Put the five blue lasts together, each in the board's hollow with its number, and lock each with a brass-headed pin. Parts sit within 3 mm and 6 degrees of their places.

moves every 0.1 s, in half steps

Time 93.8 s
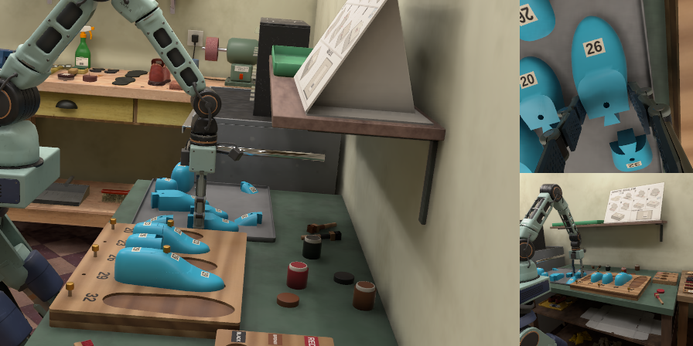C515 R474633637501600501508500400058e414498625

R500502500500500500490
R500502500500500500490
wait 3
R500488500
R499472497
R498448490
R498430477502500501500
R496422452503502504500
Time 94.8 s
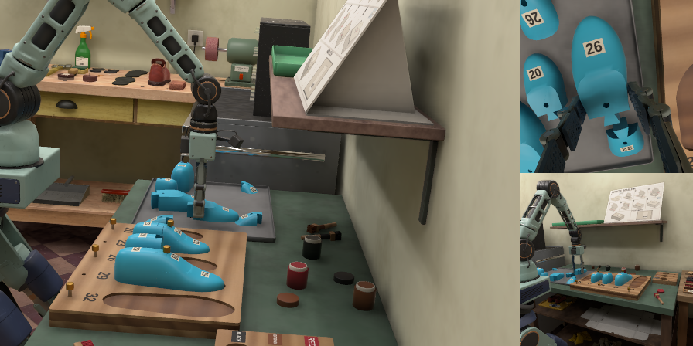C515 R473622635501600501509501400058e408494624

R492428428503502504500
R491444407505502503500
R488458393505504503500
R487472386506504501500
R488482384504504500500
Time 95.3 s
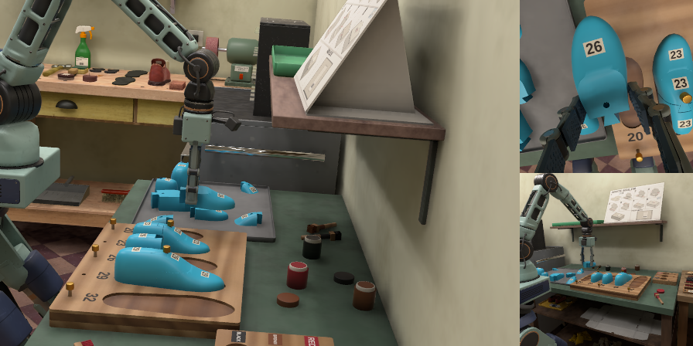C515 R470608609499600506506506400058e398490615

R487490381504504500500
R485494380504504500500
R485498380505504498500
R486500385506504496500e496520443
R489504400504504497500e499522446
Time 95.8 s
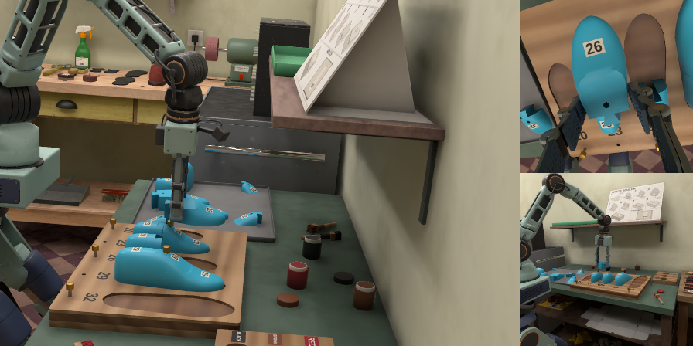C515 R467607576500599512502512401058e398494601

R492508419503504499500
R494514446501502498500
R497514470
R498508490
R499502497500500500500
